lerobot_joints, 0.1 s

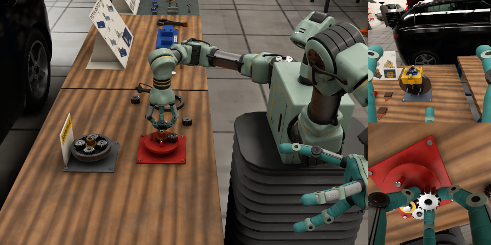R joints 86 37 -72 110 -138 133 -11, 464 -170 951, 1 0 -100, -83 -56 -1, 31, tips 0 -24 145, 20 11 145, -21 12 145. L joints 167 19 69 108 30 143 114, 217 590 1301, 98 3 -19, 11 -89 44, 142, tips 0 82 147, 71 -41 147, -71 -41 147. Torso joints 303. Base. Camera 432 1140 1793, -3 -84 -54, -100 2 2
{"right_j1.pos": 85.8, "right_j2.pos": 37.4, "right_j3.pos": -72.4, "right_j4.pos": 109.8, "right_j5.pos": -137.7, "right_j6.pos": 133.0, "right_j7.pos": -11.0, "right_grip.pos": 22, "right_thumb_x.pos": 0.0, "right_thumb_y.pos": -24.1, "right_thumb_z.pos": 145.4, "right_index_x.pos": 19.7, "right_index_y.pos": 11.1, "right_index_z.pos": 145.5, "right_middle_x.pos": -21.4, "right_middle_y.pos": 11.5, "right_middle_z.pos": 145.2, "left_j1.pos": 166.5, "left_j2.pos": 18.7, "left_j3.pos": 69.2, "left_j4.pos": 108.3, "left_j5.pos": 30.5, "left_j6.pos": 142.6, "left_j7.pos": 113.7, "left_grip.pos": 100, "left_thumb_x.pos": 0.0, "left_thumb_y.pos": 82.0, "left_thumb_z.pos": 146.6, "left_index_x.pos": 71.1, "left_index_y.pos": -41.0, "left_index_z.pos": 146.5, "left_middle_x.pos": -71.1, "left_middle_y.pos": -41.1, "left_middle_z.pos": 146.5, "t1.pos": 303.4, "forward.pos": 0.0, "left.pos": 0.0, "turn_left.pos": 0.0}

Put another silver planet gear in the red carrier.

{"right_j1.pos": 84.9, "right_j2.pos": 37.5, "right_j3.pos": -72.5, "right_j4.pos": 109.9, "right_j5.pos": -138.0, "right_j6.pos": 132.3, "right_j7.pos": -10.6, "right_grip.pos": 12, "right_thumb_x.pos": 0.0, "right_thumb_y.pos": -8.5, "right_thumb_z.pos": 138.6, "right_index_x.pos": 1.9, "right_index_y.pos": -0.1, "right_index_z.pos": 135.5, "right_middle_x.pos": -2.3, "right_middle_y.pos": -1.3, "right_middle_z.pos": 134.1, "left_j1.pos": 166.5, "left_j2.pos": 18.6, "left_j3.pos": 69.2, "left_j4.pos": 108.4, "left_j5.pos": 30.5, "left_j6.pos": 142.6, "left_j7.pos": 113.7, "left_grip.pos": 100, "left_thumb_x.pos": 0.0, "left_thumb_y.pos": 82.0, "left_thumb_z.pos": 146.6, "left_index_x.pos": 71.1, "left_index_y.pos": -41.1, "left_index_z.pos": 146.5, "left_middle_x.pos": -71.1, "left_middle_y.pos": -41.1, "left_middle_z.pos": 146.5, "t1.pos": 303.4, "forward.pos": -0.1, "left.pos": -0.1, "turn_left.pos": 0.0}
